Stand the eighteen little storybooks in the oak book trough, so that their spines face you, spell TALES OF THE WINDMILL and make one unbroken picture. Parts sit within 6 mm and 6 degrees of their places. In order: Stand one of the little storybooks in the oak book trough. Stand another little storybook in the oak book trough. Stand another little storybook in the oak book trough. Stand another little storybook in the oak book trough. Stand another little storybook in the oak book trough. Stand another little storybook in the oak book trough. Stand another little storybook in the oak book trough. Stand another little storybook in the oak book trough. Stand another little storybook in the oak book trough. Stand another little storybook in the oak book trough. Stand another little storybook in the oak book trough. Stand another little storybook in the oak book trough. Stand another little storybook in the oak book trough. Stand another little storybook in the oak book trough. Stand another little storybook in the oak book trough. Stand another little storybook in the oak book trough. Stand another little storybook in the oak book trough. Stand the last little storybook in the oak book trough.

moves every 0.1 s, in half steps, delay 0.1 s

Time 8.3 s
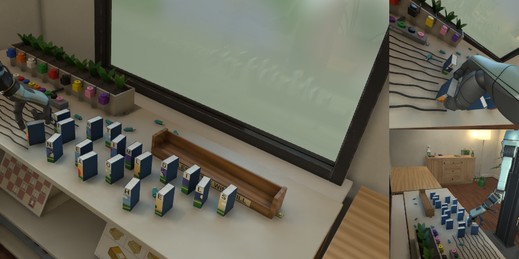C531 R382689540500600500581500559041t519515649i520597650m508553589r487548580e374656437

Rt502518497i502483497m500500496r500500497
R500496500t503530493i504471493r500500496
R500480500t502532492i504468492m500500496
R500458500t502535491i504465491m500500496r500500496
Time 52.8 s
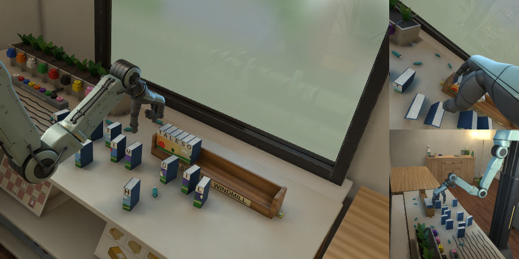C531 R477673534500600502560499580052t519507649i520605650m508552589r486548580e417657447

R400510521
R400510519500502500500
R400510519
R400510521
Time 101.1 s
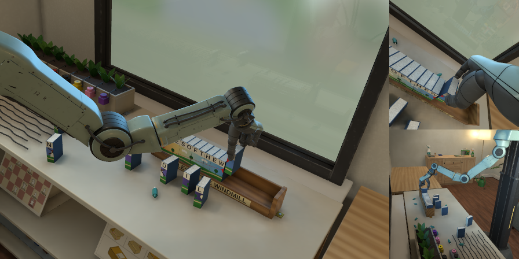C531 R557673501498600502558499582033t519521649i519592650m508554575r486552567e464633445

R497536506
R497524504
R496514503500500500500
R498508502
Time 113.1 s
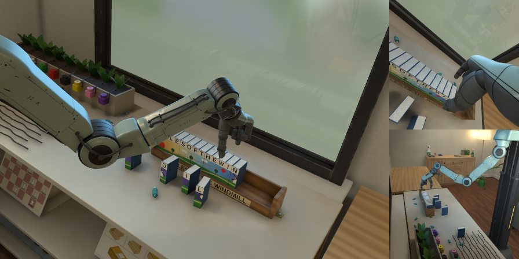C531 R548665500505600498560498580053t519507649i519604650m508553584r487550575e456640446

R399528513501502506500m500500503
R403534513501504506500
R405538511
R407544510501502504500m500500501
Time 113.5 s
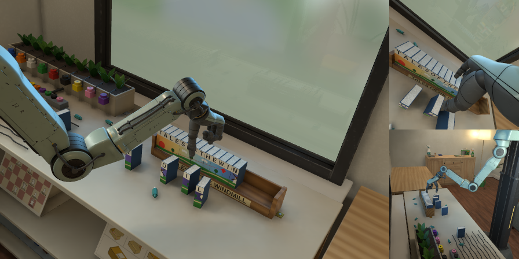C531 R526671503503600499562499578052t519507649i519605650m508553589r487548579e439651443

R416544509501502504500
R439538508501502504500
R460528505
R480514503
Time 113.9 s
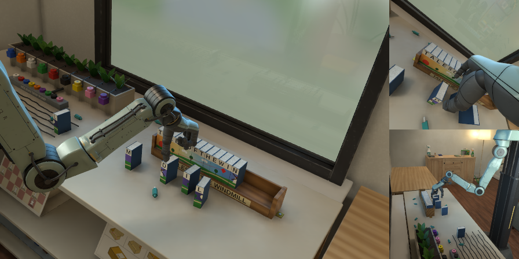C531 R508679505501600500563500577052t519507649i519605650m508553590r487548580e424657439

R494504501
hold
hold
R502522500t500501500
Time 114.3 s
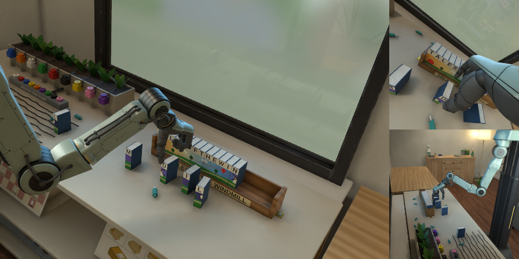C531 R505681505500600500563500577052t519507649i519605650m508553590r487548580e422658438

R502542500t500505500i500497500
R500540498t500508500i500494500
R498524500t500511500i500491500
R498510500t500511500i500490500
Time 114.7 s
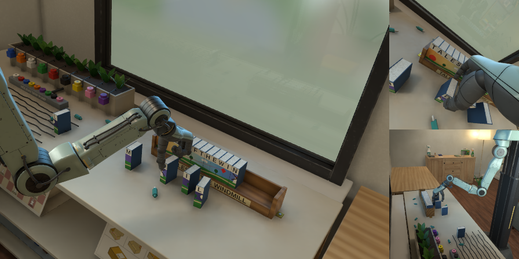C531 R505688505500600500563500577045t519513649i519600650m508553590r487548580e420658437

R500502500t501502500i501499500
Rt501512498i502488498m500500498r500500498
R500496500t502526495i503474495m500499496r500500496
R500482500t502536491i504465491
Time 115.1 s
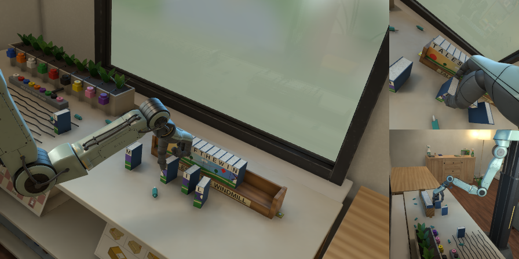C531 R505689505500600500563500577033t520521648i520593650m508553589r487548579e420659437

R500462500t503534491m500500496r500500496
R504436499500498500500m500500496r500500497
R510418499t503530493i504471493m500500496r500500497
R527412494500498502500t502525495i504475495m500500496r500501497
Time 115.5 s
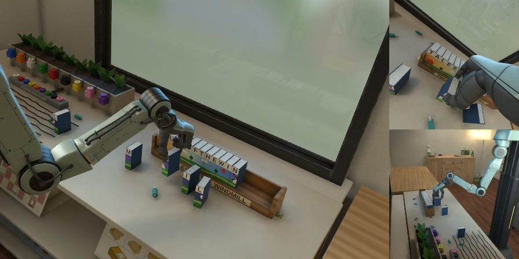C531 R506679505500600500563500578031t520522648i519592650m508552583r487548574e422658438

R547416490500498502500t501520497i503479497m500500496r500501497
R567428487500498502500t501516498i502484498m500500496r500501497
R580444483500496502500t501513498i501487498m500500497r500501497
R590458482t501511498i501489499m500501497
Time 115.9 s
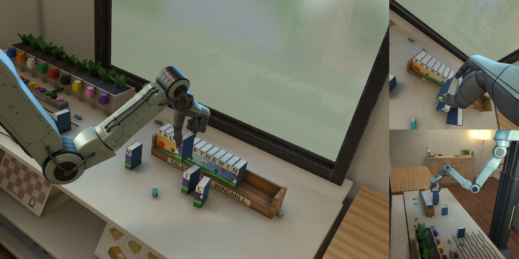C531 R517662503499600500562500579032t519521649i520593650m508552578r487549570e436652443

R594470481502498500500t501510498i501490499r500501498
R596478481502498500500t500512499i501489499m500502499r500502499
R598486481502498500500t501516498i502484498
R598494481500498500500t501520497i502480497
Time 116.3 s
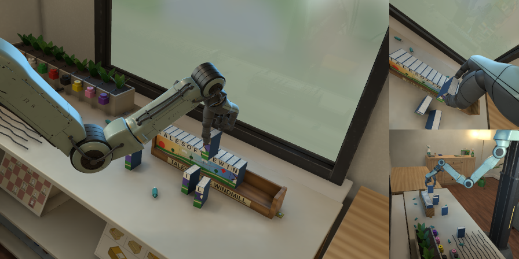C531 R538656499498600501560500580033t519521649i519593650m508554576r486551568e453642445

R598498481500498500500i502481497
R594504481502498498500t501518497i502482497
R588508482t501516497i502484498
R569510485t501515497i502485498
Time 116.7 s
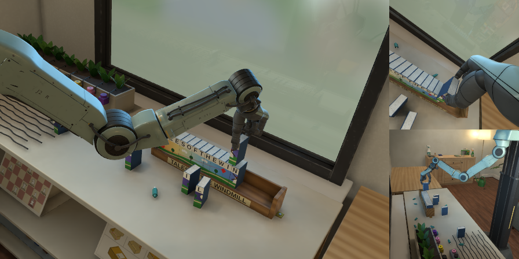C531 R559656495497600501558501581033t519521649i519593650m508554576r486552568e468629444

R545508490500500498500t501514498i502486498
R520504497
hold
Rt501515498
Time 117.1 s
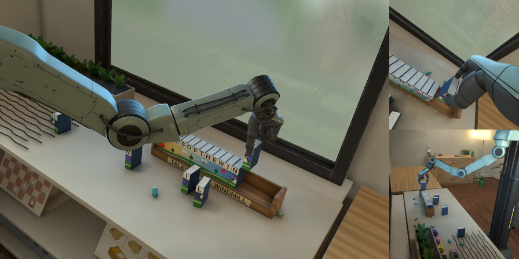C531 R568657493497600501558501582034t519521649i519593650m508554576r486552568e476621444

hold
R500504500
R500516500502500500500
R500532498502500502500
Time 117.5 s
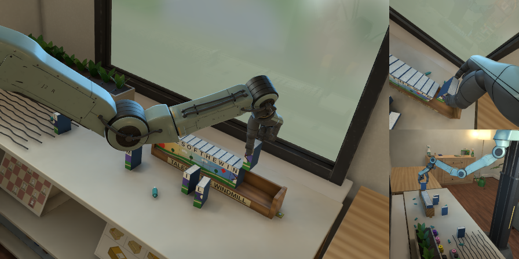C531 R568659493498600502558500582033t519521649i519593650m508554576r486552568e475622443

R498550498
R498564500502500500500
R498566502
R499560504502500498500
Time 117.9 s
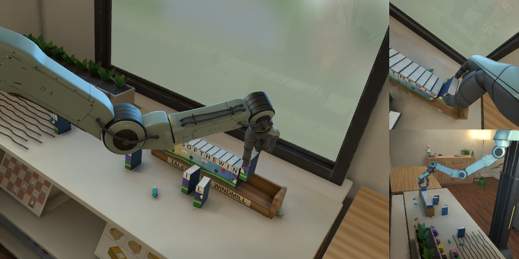C531 R568670493497600503558500582033t519521649i519593650m508554576r486552568e474624443

R499546506
R497536504
R496524503
R496516503
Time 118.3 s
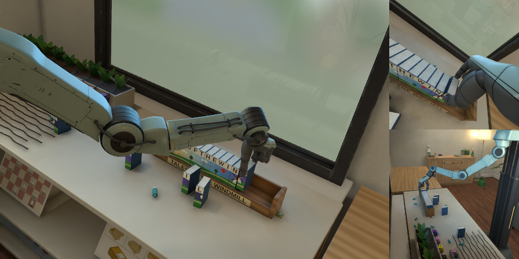C531 R567680494497600503558499582034t519521649i519593650m508554576r486552568e472625443

R498508502500500500500
R498504502498500502500
R500500502
hold
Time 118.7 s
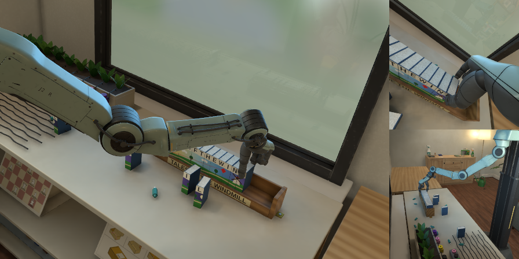C531 R567682494497600502558500582033t519521649i519593650m508554576r486552568e472625443

hold
R498500500498500498500t500512498i501489498
R496502501497500496500t500504500i500496500
Rt500499500i500501500
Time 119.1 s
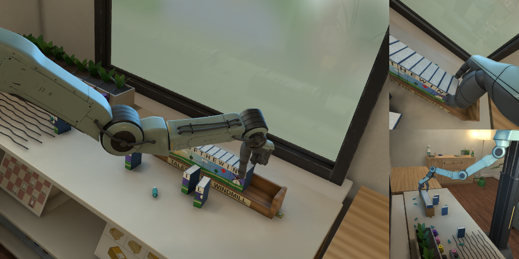C531 R567682494497600501558500582034t519521649i519593650m508554576r486552568e472625443

R498498500
R500492500t500499500
R500480500t500499500i501500500
R496454501t500497500i500503500
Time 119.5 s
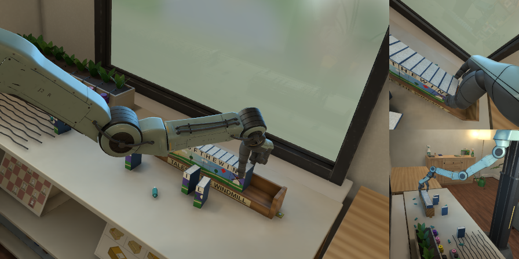C531 R567680495498600501558500582037t519519649i519595650m508554576r486552568e471627444

R486438504t501492500i500507500m500499504r500499503
R459450511t501490500i500510500m500498508r500499506
R432474517t500491500i500508500m500498509r500499506
R416490523500498500500i500504500m500499508r500499506
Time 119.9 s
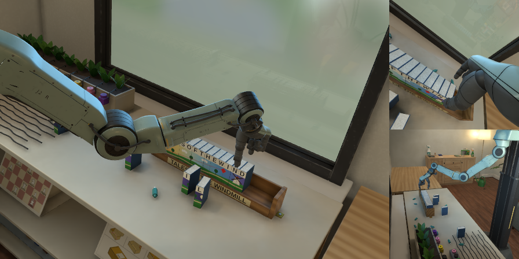C531 R560670496499600501558500582048t520511649i519603650m508553582r487551572e469629444

R405496529m500500505r500498505
R399502528498498502500m500500504r500498505
R395506528498498502500
R397510528
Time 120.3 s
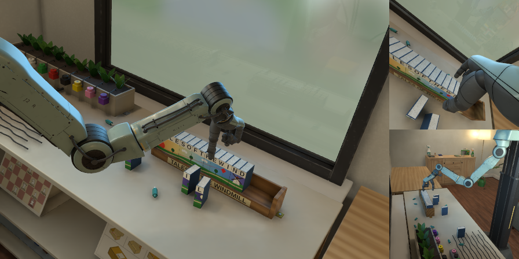C531 R540669502499600501557499582052t519507649i519605650m508552589r487549578e454642444

R397512530500498502500r500500501
R397514530
R399514528498498500500
R399516528498496500500
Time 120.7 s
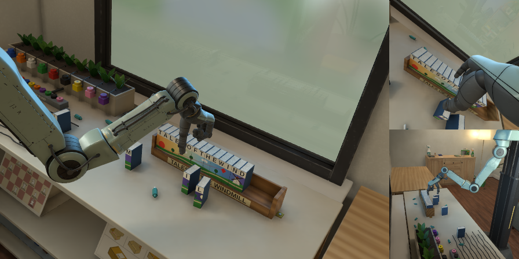C531 R517671508500600501556499583052t519507649i519605650m508552589r487548580e438651444

R399518528
R399520528
R401520527
R405522527500498500500
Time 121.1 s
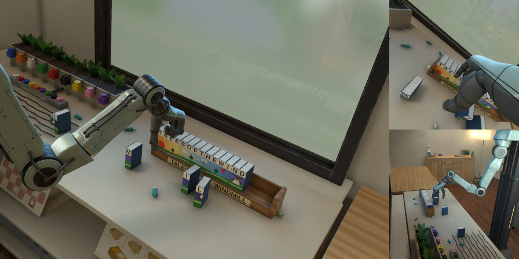C531 R492676515500600500555500583052t519507649i519605650m508552589r487548580e419658440

R407524527
R420524521
R444520516500498502500
R469514510
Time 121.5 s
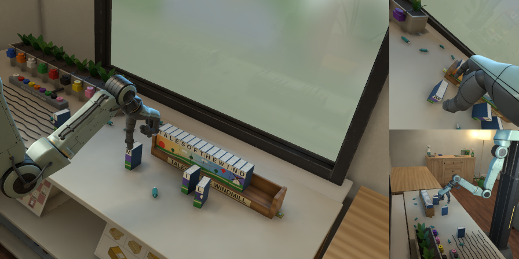C531 R476680519501600500555500584052t519507649i519605650m508552589r487548580e410661436

R488506504
hold
hold
R500522500t500501500i500499500
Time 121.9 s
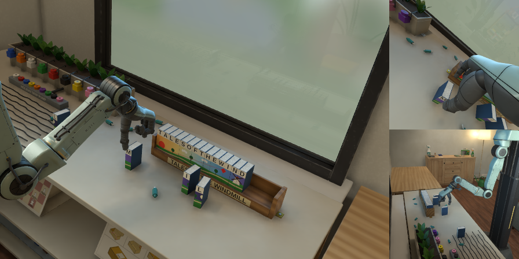C531 R473681520500600500554500584052t519507649i519605650m508552589r487548580e408661435

R498542500500498500500t500505500i500495500
R498540500t500508500i500492500
R500524500t500511500i500490500
R502510500t500511500i500490500
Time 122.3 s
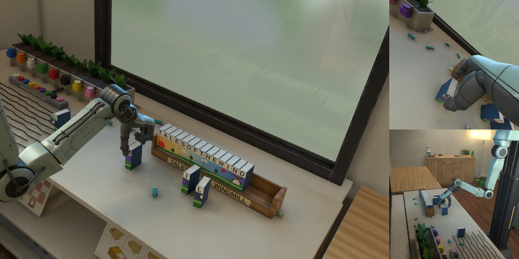C531 R473688520500600500553500585044t519513649i519599650m508552589r487548580e406661433

Rt501507499i501492499m500500499r500500499
Rt501518497i502482497m500500497r500500497
R500496500t502529493i504470493m500499496r500500496
R498482500t502533492i504468492m500500496
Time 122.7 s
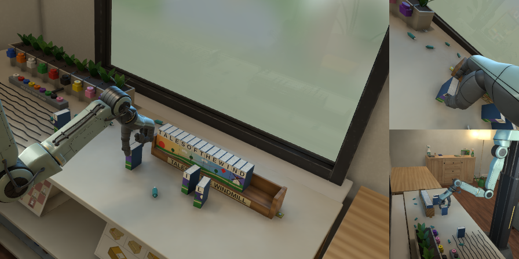C531 R473689520500600500553500585033t519520648i520592650m508552588r487549578e405661433

R500460500t503535492i505465491m500500496r500500497
R506434497t503532493i504467492m500500496r500500497
R517416494t503528494i503471494m500500496r500500497
R541418489500502502500t503523496i502477496m500500496r500501497
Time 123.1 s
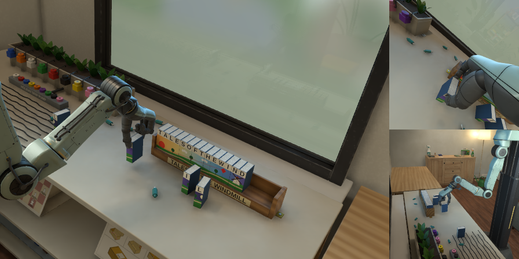C531 R475676519500600501553499585032t519521649i519591650m508552582r487549573e410660437

R564426481t502518497i502482497m500500496r500501497
R581442475t501513498i502487498m500500496r500501497
R591454472t500509499i501490499m500501497r500501497
R595464471500502500500t500508499i501492499r500501497
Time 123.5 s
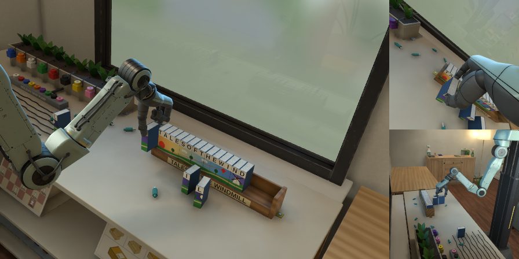C531 R491663514499600501554500584033t520520649i519592650m508552577r487550570e424656444

R595470471i501491499m500502499r500501498
R597478471500502500500t501512499i502489499r500501499
R599482469t501514498i502486498
R597484469500502500500t501516498i502485498
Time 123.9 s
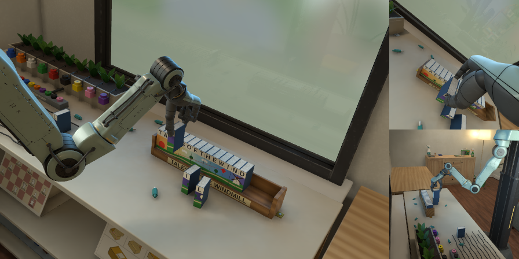C531 R513658508498600501555500584034t520520649i520592650m508554576r487551568e439650446

R597486471
R599490471500502498500
R599492469t501514498
R599496469500502500500
